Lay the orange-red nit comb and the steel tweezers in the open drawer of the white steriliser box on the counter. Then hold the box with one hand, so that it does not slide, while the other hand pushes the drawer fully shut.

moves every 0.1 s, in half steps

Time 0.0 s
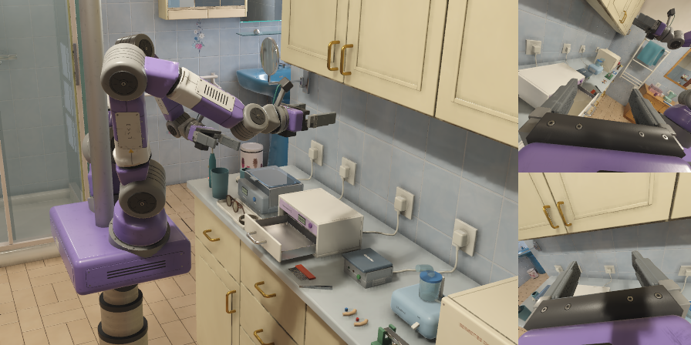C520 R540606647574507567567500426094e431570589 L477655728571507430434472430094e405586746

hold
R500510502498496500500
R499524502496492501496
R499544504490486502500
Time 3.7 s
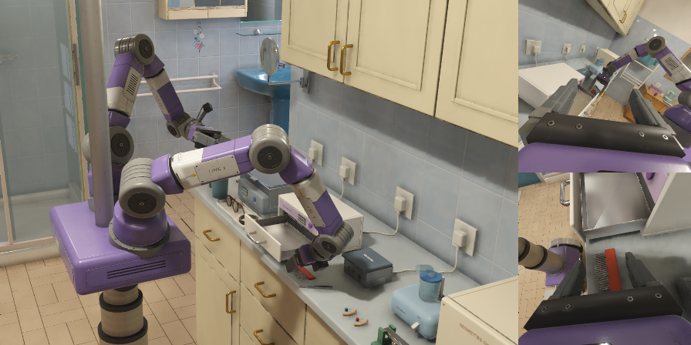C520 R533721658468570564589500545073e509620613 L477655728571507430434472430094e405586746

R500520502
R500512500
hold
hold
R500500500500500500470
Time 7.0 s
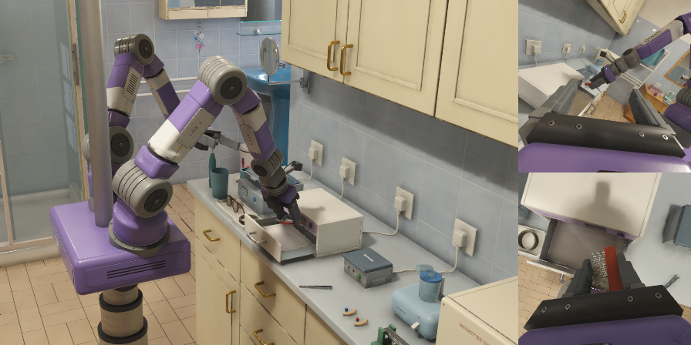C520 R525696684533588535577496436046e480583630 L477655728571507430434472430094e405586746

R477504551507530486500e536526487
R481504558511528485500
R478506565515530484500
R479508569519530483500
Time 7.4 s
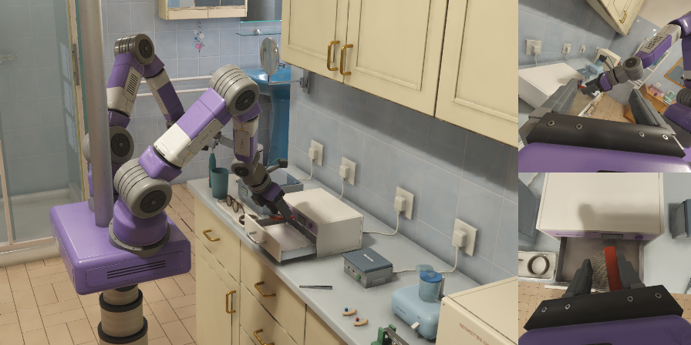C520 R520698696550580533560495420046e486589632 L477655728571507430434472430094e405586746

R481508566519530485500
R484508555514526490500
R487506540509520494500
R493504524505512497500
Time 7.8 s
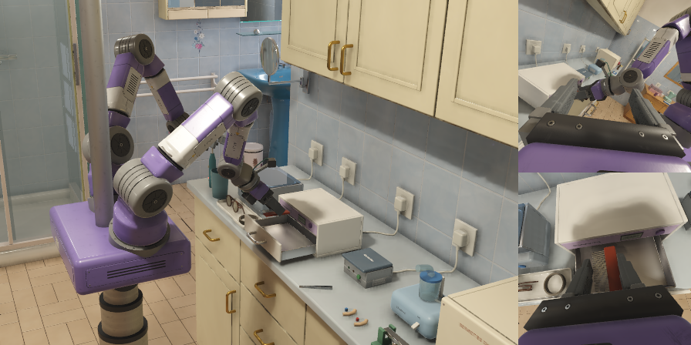C520 R517699707561573531546499411046e488596644 L477655728571507430434472430094e405586746

hold
hold
hold
hold
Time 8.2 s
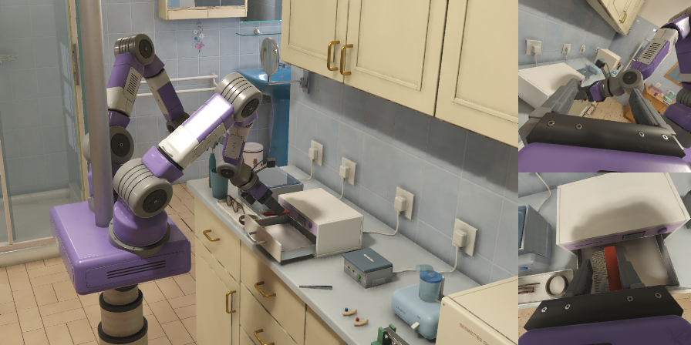C520 R517699708561573531545500411046e488596645 L477655728571507430434472430094e405586746

R502514500499502502500
R504532501497502507500
R506552501496500509500
R506564501496498509500
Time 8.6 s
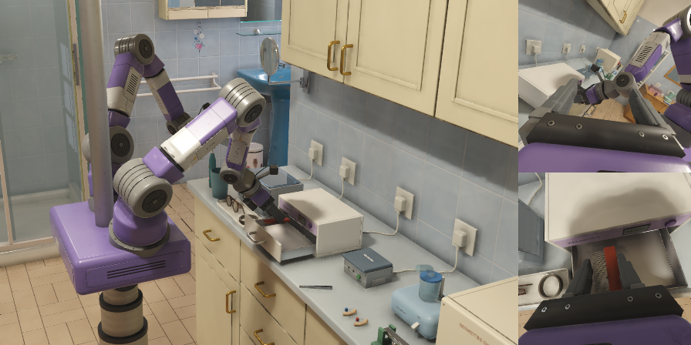C520 R518707708557577529544500410046e491600647 L477655728571507430434472430094e405586746

R502564501
R502554500
R500538500
R500526500500500500517
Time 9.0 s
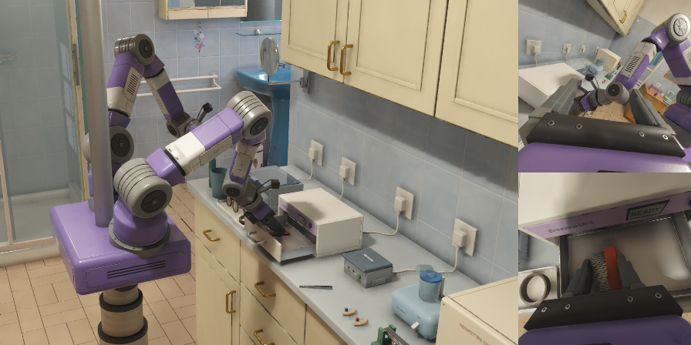C520 R518718708556578528545500411046e495609651 L477655728571507430434472430094e405586746

hold
hold
hold
hold
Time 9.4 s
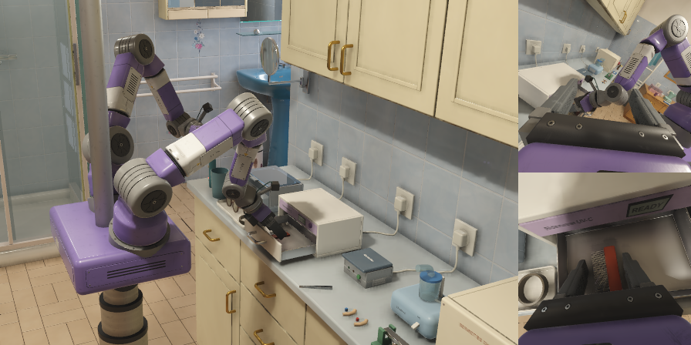C520 R518719708556578528545500411063e495610651 L477655728571507430434472430094e405586746

hold
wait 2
R498484500
R498462499
R498438492
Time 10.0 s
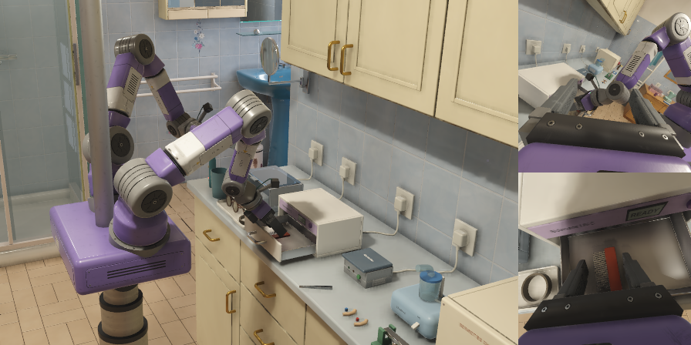C520 R518715708556578528545500411063e494607650 L477655728571507430434472430094e405586746

R502426481498500500493
R513446450499500502500
R523476416497498505486
R533500396497498505500
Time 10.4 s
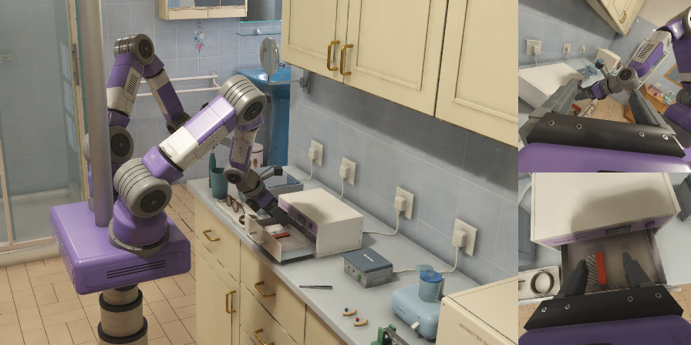C520 R520704697555579528545500411061e491596638 L477655728571507430434472430094e405586746

R536512393497500505482
R536516393499508502500
R536516391500514498496
R536514391500522492500
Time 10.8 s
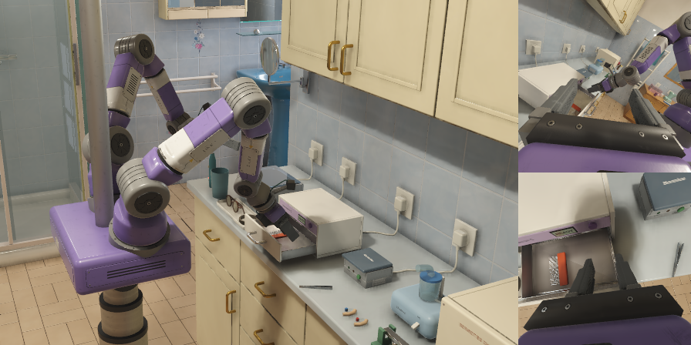C520 R527706677554580525542500409039e494595622 L477655728571507430434472430094e405586746

R537512395502530489500
R537510403503536487500e511514469
R532510408503536485497e513516476
R529510415503536485500
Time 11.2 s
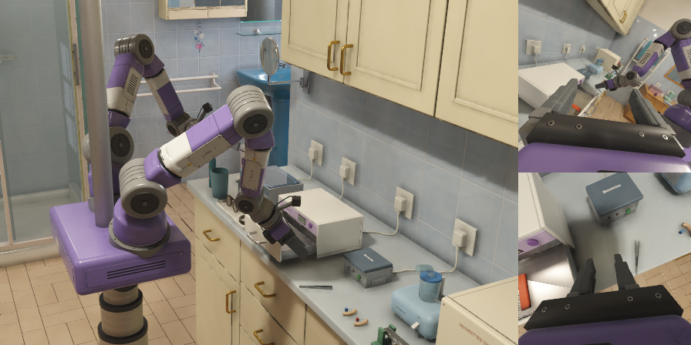C520 R536709653566574511518499402036e497598614 L477655728571507430434472430094e405586746

R528508419503534487500
R520508438502526491500
R513504460501516494500
R508502480501508496500
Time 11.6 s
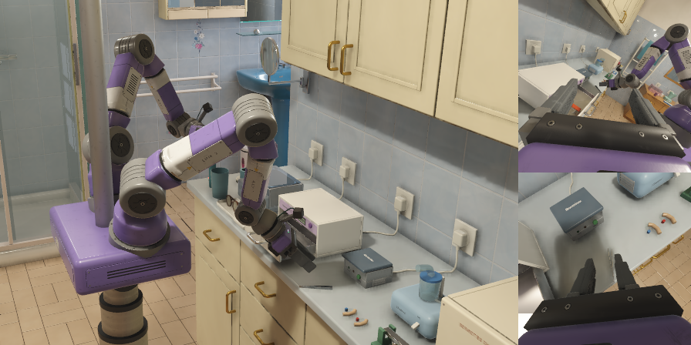C520 R540710639573569499498500400036e499601610 L477655728571507430434472430094e405586746

R504502489
R501500496500502500500
hold
hold
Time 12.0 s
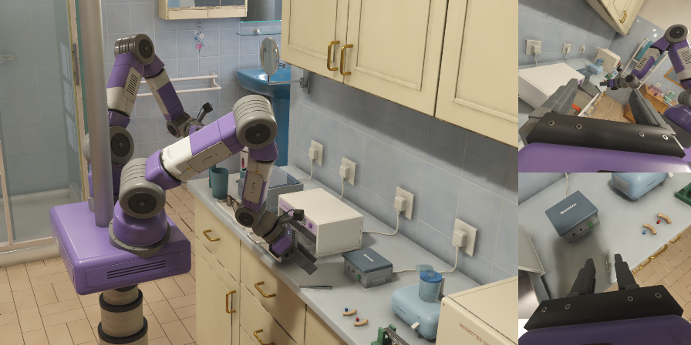C520 R541711638573568497496500400036e499602609 L477655728571507430434472430094e405586746

hold
R506510499
R512522497500498500500
R518536496
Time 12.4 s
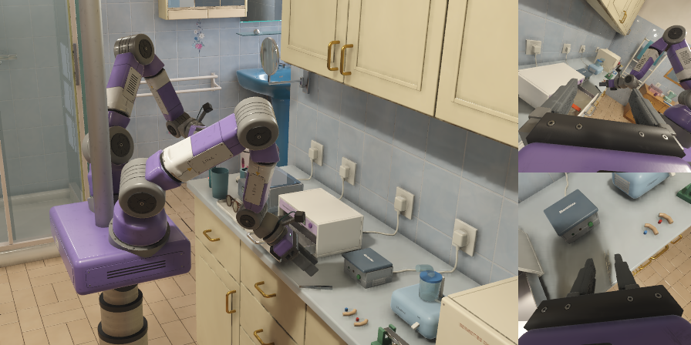C520 R542713637573568498497500400036e501604609 L477655728571507430434472430094e405586746

R519544495500498500500
R516542496500498500500
R510536500
R504528499
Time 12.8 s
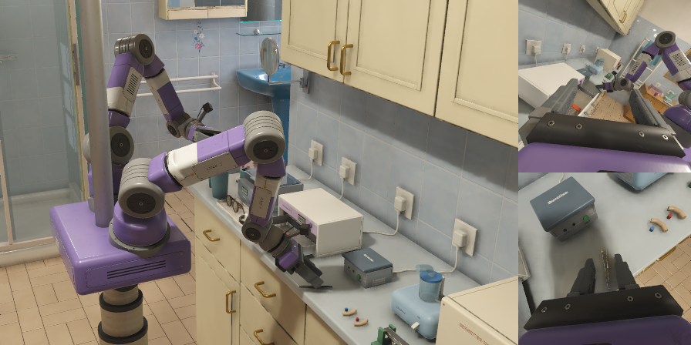C520 R545721637573568499498500400036e505612610 L477655728571507430434472430094e405586746

R500520500
R498512500
hold
hold
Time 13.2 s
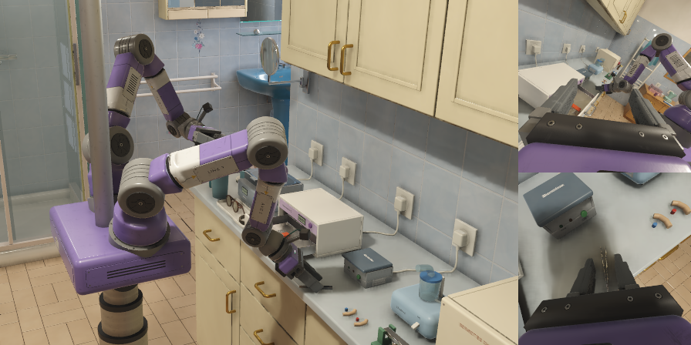C520 R545724637573568499498500400036e506615610 L477655728571507430434472430094e405586746

R500502500500500500472
hold
hold
hold
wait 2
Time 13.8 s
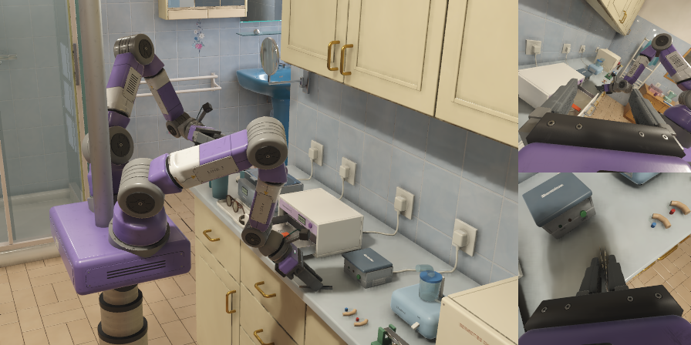C520 R545724636573568498498500400011e506615610 L477655728571507430434472430094e405586746

hold
hold
hold
hold
R509492512 L516506498503498503500
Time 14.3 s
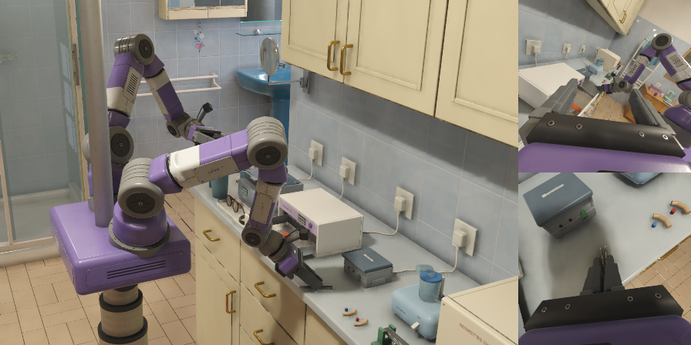C520 R545724637573568498498500400010e506615610 L477655728571507430434472430094e405586746

R517478527 L534514498507498504500
R525462545500498500500 L559522496514496509500
R526448560500494502500 L579532494519494512500
R510440576499486502500e473448533 L593536492524492515500
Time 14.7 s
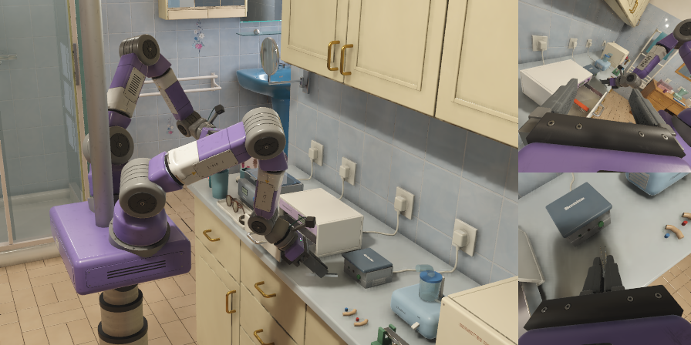C520 R550717646573568500500500400010e504609614 L489660727572518433438475426094e410587745

R485440586499478504500e469446532 L601540491525490517500
R455446587499472504500e467450526 L603540492525490517500
R435454583499470504500 L603542492526490516500
R427462581499472504500 L603540494526490516500
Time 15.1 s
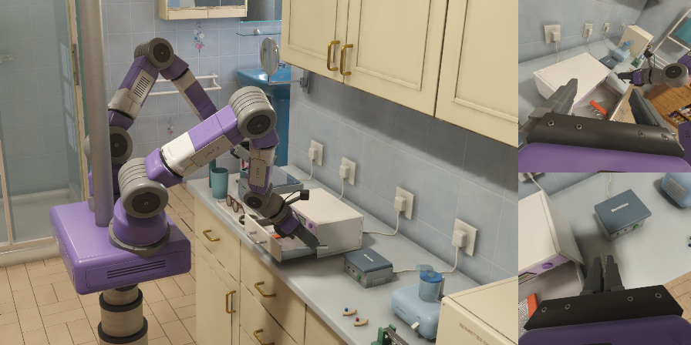C520 R542705664570571513519499402010e497598620 L511668725573538443445482418094e422589743

R427466583499472504500 L603540494526490516500
R438476587499472504500 L603540494526490516500
R453486587501474504500 L601540495526490514500
R471494570500480502500 L596538496524490515500
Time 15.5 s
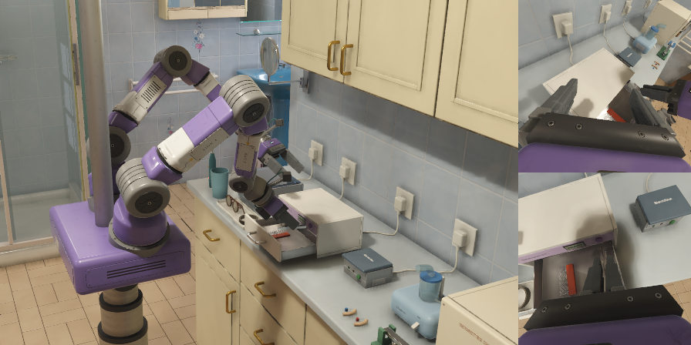C520 R528699682564573527539500408010e493594626 L533677724570556456452492413094e437594737

R487498548500486502500 L587534496522492513500
R496500526 L567524497517494510500
L543516498512494507500
L521506501507496503500
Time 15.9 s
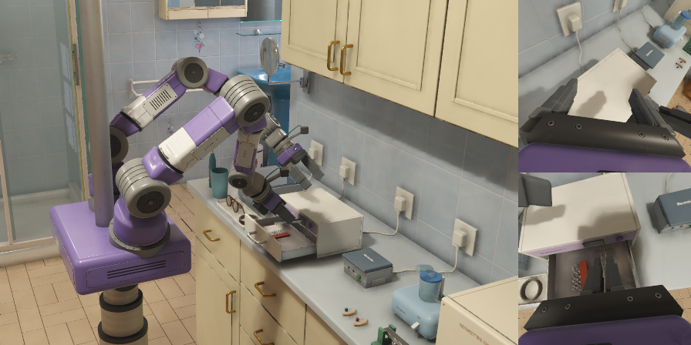C520 R527699689561573530544500410010e493594629 L547683723567566466456499410094e450599727

hold
hold
R500500500
R500502500
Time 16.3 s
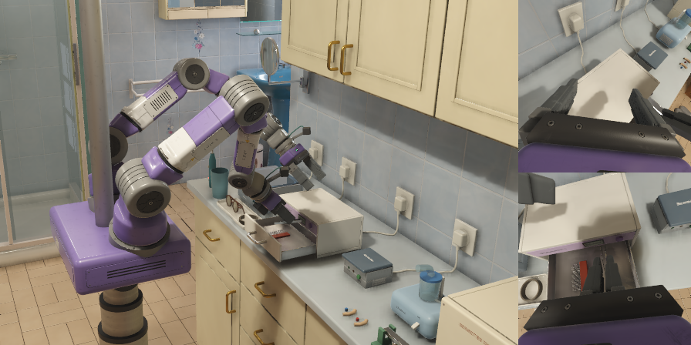C520 R526699689561573530544500410010e493594629 L548683723567567468457500410094e450599727

R502514500497500503500
R504530501496500507500
R504550501496500509500
R506564499496500507500
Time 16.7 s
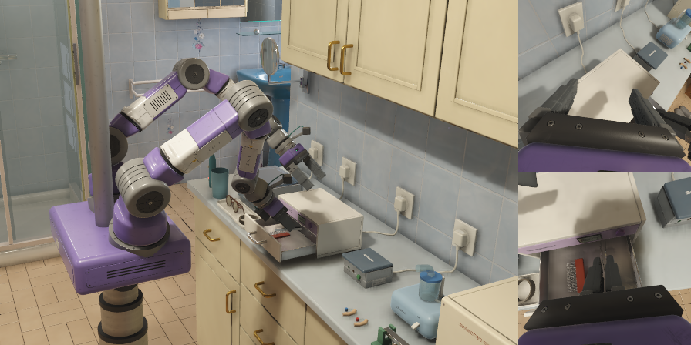C520 R527707689557577528544500410010e495598631 L548683723567567468457500410094e450599727

R502564500
R500552500500500502500
R500538500 L500500500
R500526500500500500517
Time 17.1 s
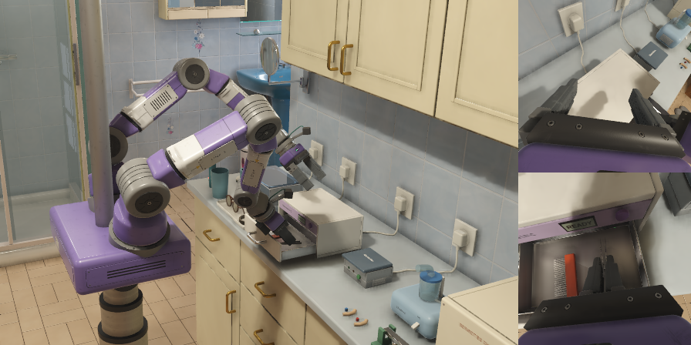C520 R528718689556578528544500410010e501607634 L548683723567567468457500410094e450599727

hold
hold
R500500500
hold
